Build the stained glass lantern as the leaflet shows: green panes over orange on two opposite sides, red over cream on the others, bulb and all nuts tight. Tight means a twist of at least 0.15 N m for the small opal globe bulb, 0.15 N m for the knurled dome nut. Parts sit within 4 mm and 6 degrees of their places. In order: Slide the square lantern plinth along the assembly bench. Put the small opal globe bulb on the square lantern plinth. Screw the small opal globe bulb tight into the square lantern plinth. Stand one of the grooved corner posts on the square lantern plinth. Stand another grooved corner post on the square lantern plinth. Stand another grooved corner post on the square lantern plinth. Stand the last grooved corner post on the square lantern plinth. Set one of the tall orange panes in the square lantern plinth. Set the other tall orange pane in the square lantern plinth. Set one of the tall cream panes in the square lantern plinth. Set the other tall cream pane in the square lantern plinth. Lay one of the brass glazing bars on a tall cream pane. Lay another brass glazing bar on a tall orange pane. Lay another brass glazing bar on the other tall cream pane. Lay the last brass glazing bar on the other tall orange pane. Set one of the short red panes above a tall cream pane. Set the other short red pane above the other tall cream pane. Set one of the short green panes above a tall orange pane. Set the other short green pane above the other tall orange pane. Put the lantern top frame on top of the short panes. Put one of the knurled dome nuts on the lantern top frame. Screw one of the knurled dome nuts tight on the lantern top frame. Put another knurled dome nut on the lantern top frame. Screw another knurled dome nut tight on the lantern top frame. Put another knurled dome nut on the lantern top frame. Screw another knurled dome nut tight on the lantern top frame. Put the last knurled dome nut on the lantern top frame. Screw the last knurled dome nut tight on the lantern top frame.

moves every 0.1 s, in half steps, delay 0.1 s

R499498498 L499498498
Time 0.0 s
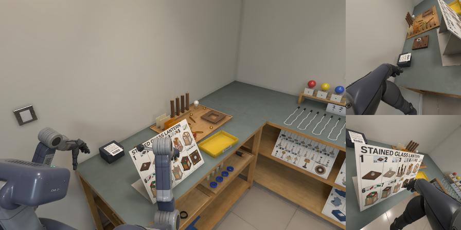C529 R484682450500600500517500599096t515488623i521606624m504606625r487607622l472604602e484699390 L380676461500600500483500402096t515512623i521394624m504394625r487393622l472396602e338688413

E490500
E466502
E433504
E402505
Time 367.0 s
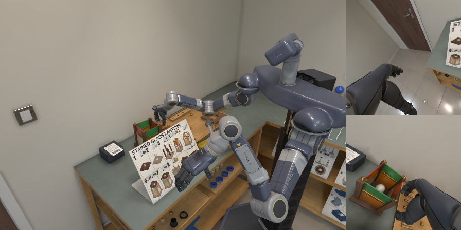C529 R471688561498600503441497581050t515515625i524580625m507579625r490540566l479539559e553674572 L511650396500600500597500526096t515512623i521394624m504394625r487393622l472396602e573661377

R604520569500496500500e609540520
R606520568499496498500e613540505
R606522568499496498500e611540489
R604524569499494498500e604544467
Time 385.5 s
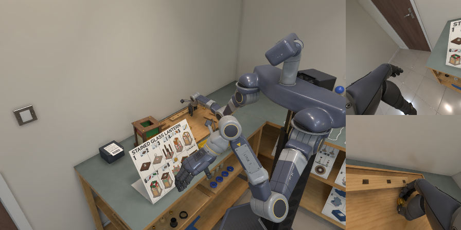C529 R527735664500600499490500600018t515530624i524563625m506563625r491540562l479540555e576686574 L511650396500600500597500526096t515512623i521394624m504394625r487393622l472396602e573661377

hold
Rr500501497l500501498e515496511
Re528490519
Re530486523
Rr499501499l500501498e530484523
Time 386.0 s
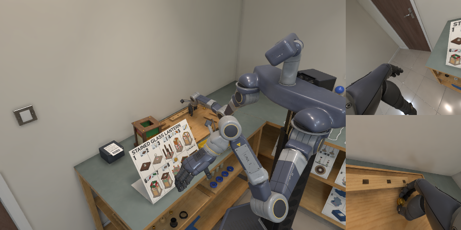C529 R527735664500600500490500600018t515530624i524563625m506563625r491541558l479541553e579685576 L511650396500600500597500526096t515512623i521394624m504394625r487393622l472396602e573661377

Re529484524
Re526480523
Rt500510498r500501499e524478525
Re524474525
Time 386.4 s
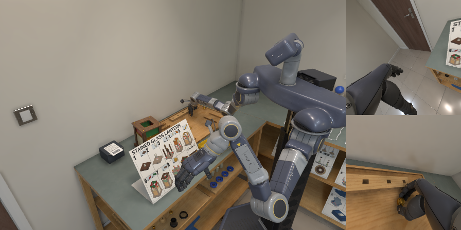C529 R527735664500600500490500600018t515530624i524563625m506563625r490542557l478541551e585681581 L511650396500600500597500526096t515512623i521394624m504394625r487393622l472396602e573661377

Re523472526
Re520470525
Re517468525
Re514466524
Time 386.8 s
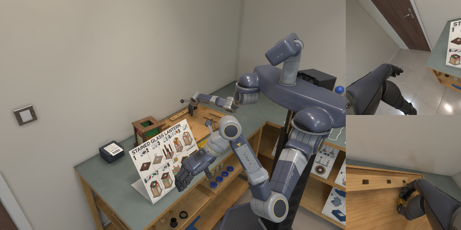C529 R527735664500600500490500600018t515530624i524563625m506563625r490542556l478541551e590675587 L511650396500600500597500526096t515512623i521394624m504394625r487393622l472396602e573662377

Re512464524
Re509462523
Re506460523
Re502458520
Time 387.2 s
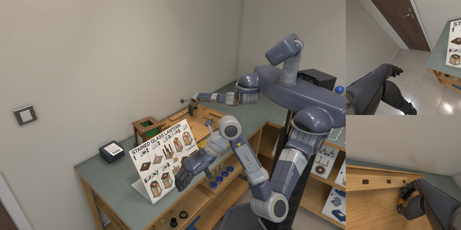C529 R527735664500600499490501600018t515530624i524563625m506563625r490542556l478541551e593667592 L511650396500600500597500526096t515512623i521394624m504394625r487393622l472396602e573661377

Re498454521
Re494456519
Re490458517
Re486460515
